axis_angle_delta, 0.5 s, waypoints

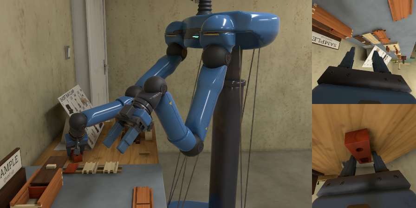R 649 -55 22, 9 -57 -82, 99 15 0, 49. L 543 483 246, 66 39 -64, -50 87 1, 52. Base. Camera 658 1237 540, -29 -93 -23, -95 30 0

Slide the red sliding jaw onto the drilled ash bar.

right position: 0.0 0.0 0.6; rotation: 0.17 -0.22 0.96 0.5; gripper: 2.4
left position: 0.0 0.0 0.6; rotation: -0.92 -0.37 -0.11 0.8
base: 0.0 0.0 0.0
